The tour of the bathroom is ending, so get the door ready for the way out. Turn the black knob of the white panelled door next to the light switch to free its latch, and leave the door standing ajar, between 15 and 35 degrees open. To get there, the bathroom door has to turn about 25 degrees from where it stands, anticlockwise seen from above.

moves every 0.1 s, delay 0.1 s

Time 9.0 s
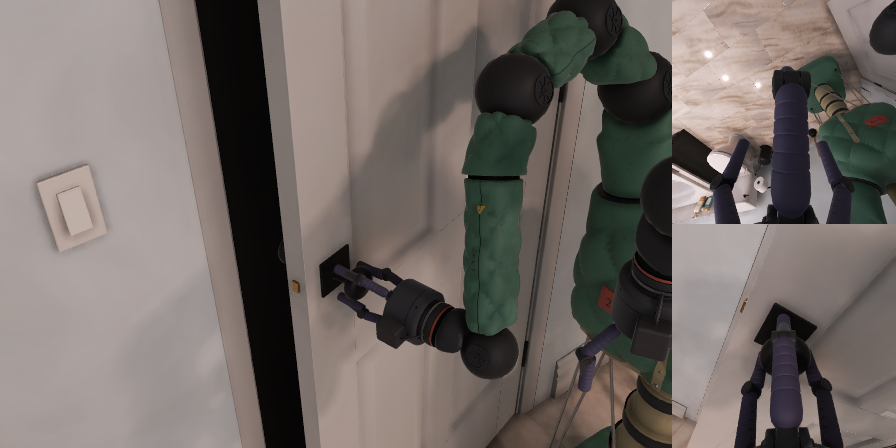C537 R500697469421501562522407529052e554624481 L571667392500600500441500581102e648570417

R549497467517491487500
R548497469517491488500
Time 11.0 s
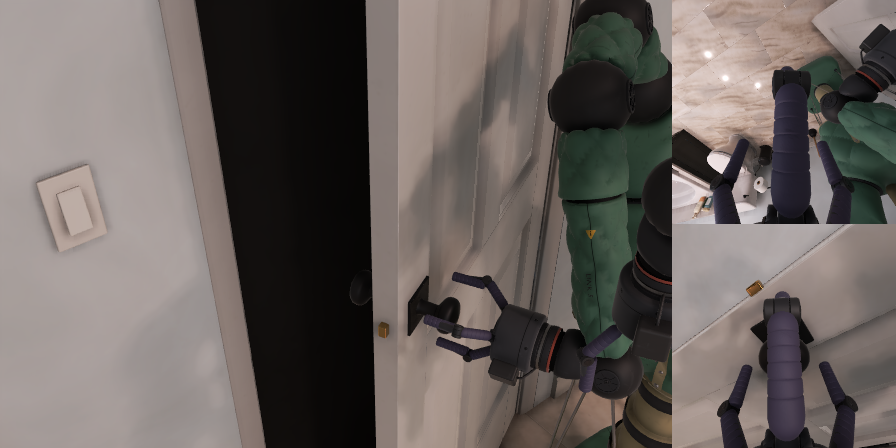C537 R525697454412500548500400500102e572621468 L572667392500600500441500581102e648570417

R520498490
R535498481
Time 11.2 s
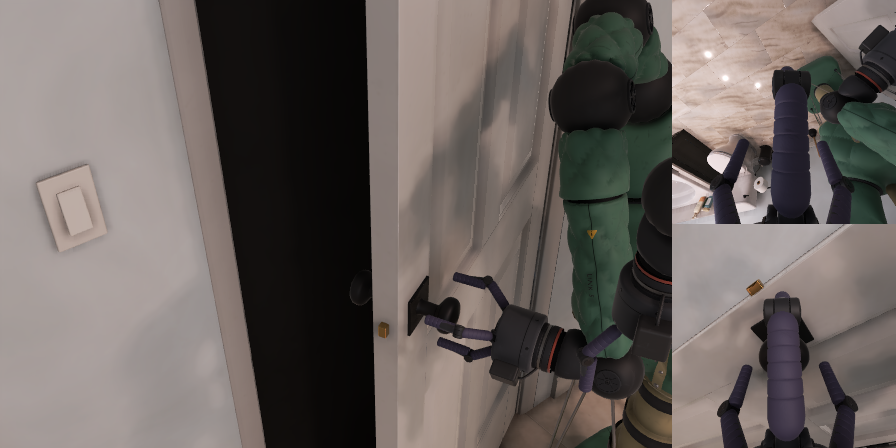C537 R527697453412500548500400500102e574621467 L572667392500600500441500581102e648570417

R546498474
R552498471
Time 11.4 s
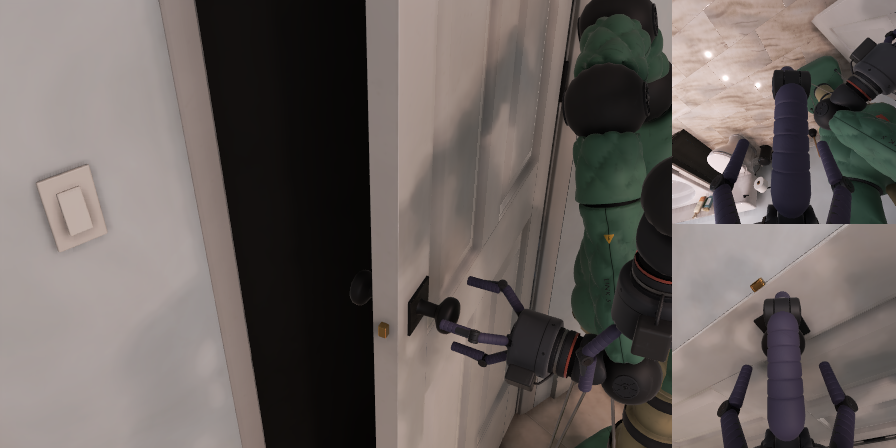C537 R535697449412500548500400500102e580621463 L572667392500600500441500581102e648570417

R551498471
R540498478
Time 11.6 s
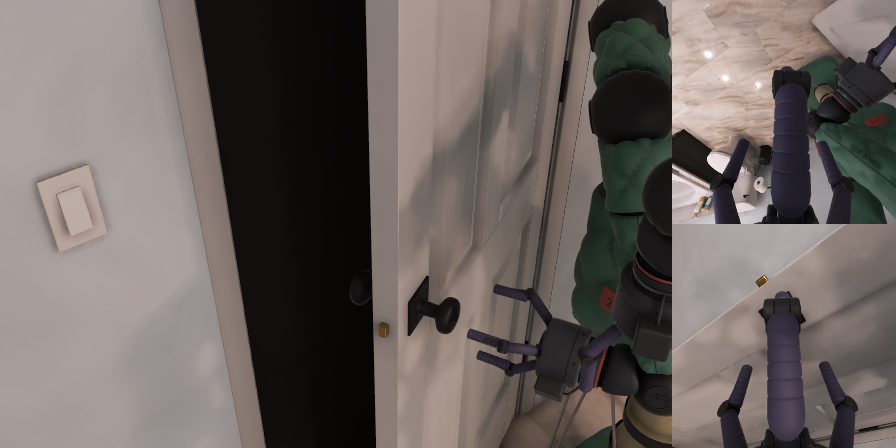C537 R544697444412500548500400500102e587622460 L572667392500600500441500581102e648570417

R523499488
R509499497
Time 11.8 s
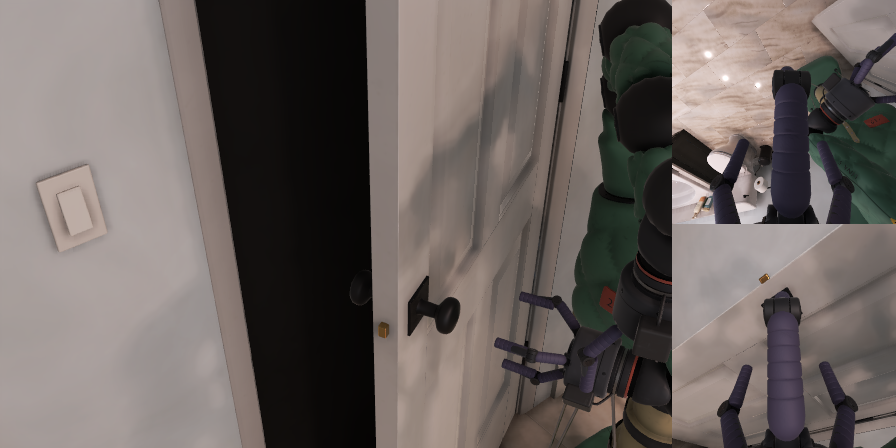C537 R549697441412500548500400500102e592623458 L572667392500600500441500581102e648570417

hold
hold
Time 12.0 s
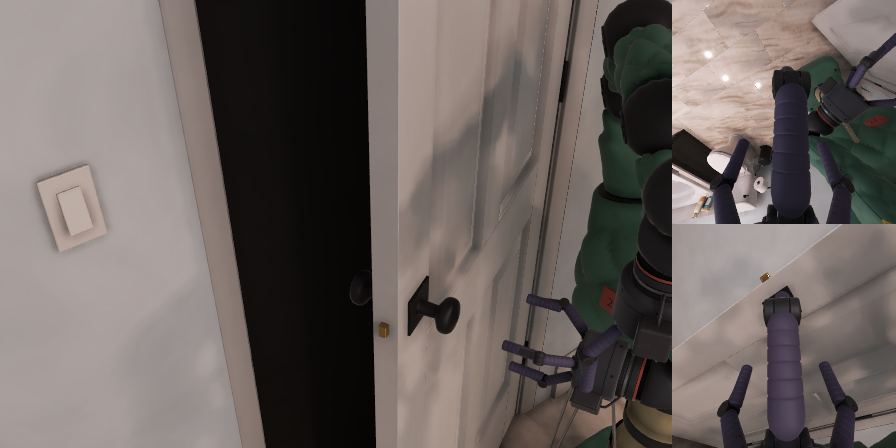C537 R549697440412500548500400500102e592623458 L572667392500600500441500581102e647570417

hold
hold
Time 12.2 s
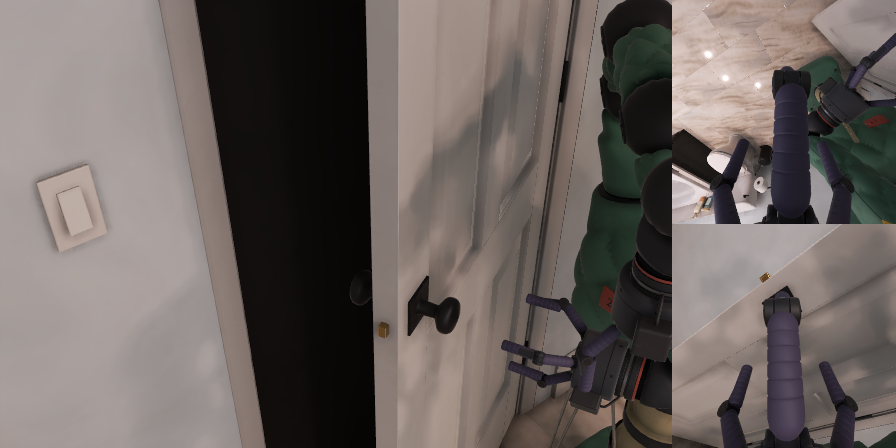C537 R550697440412500548500400500102e592623458 L572667392500600500441500581102e648570417

hold
hold
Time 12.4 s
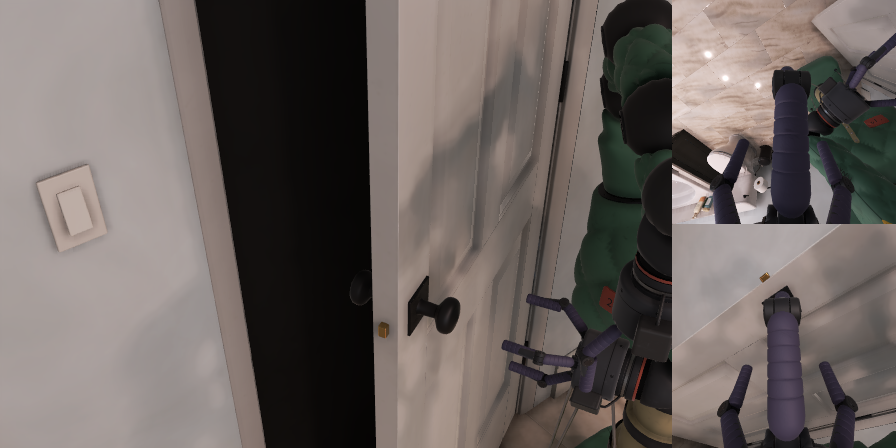C537 R550697440412500548500400500102e592623458 L572667392500600500441500581102e648570417

hold
hold
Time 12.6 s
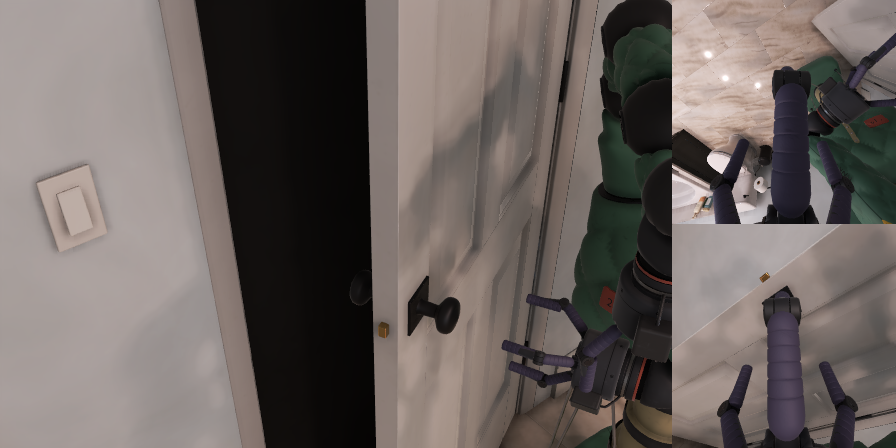C537 R550697440412500548500400500102e592623458 L572667392500600500441500581102e648570417

R500498502
hold
